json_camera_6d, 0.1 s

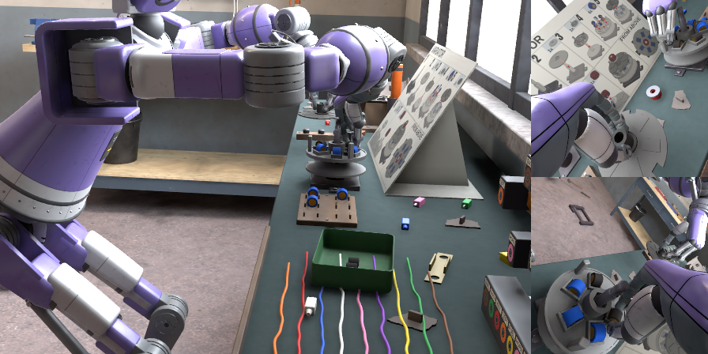R 177 -72 1361, 11 93 34, -41 -27 87, 9, tips 15 29 124, 15 64 125, 7 44 74, -10 40 66. L 139 -175 1610, -2 96 29, -83 -18 53, 16, tips 14 -29 124, 23 -60 125, 6 -60 125, -10 -43 55. Base. Camera 400, 2 -96 -29
{"right": {"position": [0.177, -0.072, 1.361], "rotation": [-0.906, 0.232, -0.355, -0.411, -0.270, 0.871], "gripper": 0.009, "thumb": [0.015, 0.029, 0.124], "index": [0.015, 0.064, 0.125], "middle": [0.007, 0.044, 0.074], "ring": [-0.010, 0.040, 0.066]}, "left": {"position": [0.139, -0.175, 1.610], "rotation": [-0.563, 0.224, -0.795, -0.826, -0.182, 0.534], "gripper": 0.016, "thumb": [0.014, -0.029, 0.124], "index": [0.023, -0.060, 0.125], "middle": [0.006, -0.060, 0.125], "ring": [-0.010, -0.043, 0.055]}, "base": [0.000, 0.000, 0.000]}

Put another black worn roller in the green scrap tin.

{"right": {"position": [0.177, -0.073, 1.361], "rotation": [-0.906, 0.232, -0.355, -0.411, -0.270, 0.871], "gripper": 0.003, "thumb": [0.015, 0.033, 0.124], "index": [0.015, 0.059, 0.125], "middle": [0.006, 0.044, 0.073], "ring": [-0.010, 0.040, 0.065]}, "left": {"position": [0.139, -0.177, 1.609], "rotation": [-0.563, 0.224, -0.795, -0.826, -0.182, 0.534], "gripper": 0.001, "thumb": [0.016, -0.048, 0.118], "index": [0.021, -0.050, 0.121], "middle": [0.006, -0.050, 0.120], "ring": [-0.010, -0.043, 0.055]}, "base": [0.000, 0.000, 0.000]}
